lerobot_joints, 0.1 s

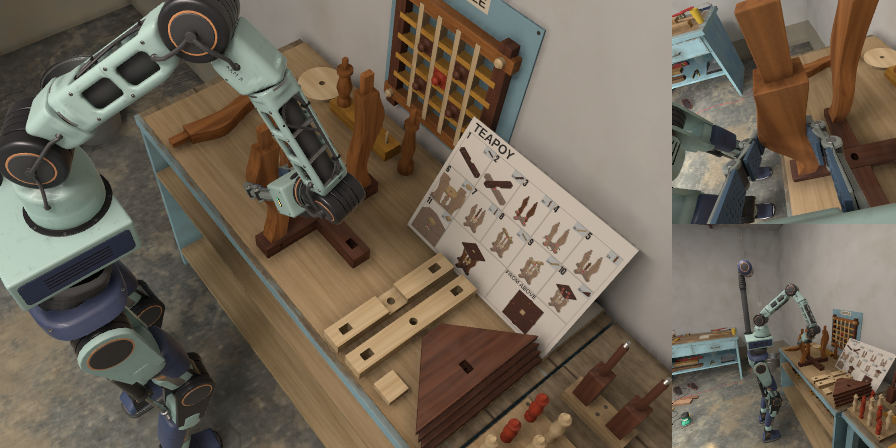R joints 33 46 -12 108 43 77 13, 366 -96 252, -1 79 -61, 100 2 0, 54. Torso joints 438. Base. Camera -40 -829 1247, 37 46 -81, 79 -61 1
{"j1.pos": 33.2, "j2.pos": 46.2, "j3.pos": -12.1, "j4.pos": 108.3, "j5.pos": 43.3, "j6.pos": 77.1, "j7.pos": 13.5, "grip.pos": 39, "t1.pos": 438.1, "forward.pos": 0.0, "left.pos": 0.0, "turn_left.pos": 0.0}

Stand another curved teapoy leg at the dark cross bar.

{"j1.pos": 33.0, "j2.pos": 45.9, "j3.pos": -12.2, "j4.pos": 108.5, "j5.pos": 43.2, "j6.pos": 76.8, "j7.pos": 13.9, "grip.pos": 52, "t1.pos": 437.9, "forward.pos": -0.1, "left.pos": 0.1, "turn_left.pos": 0.0}
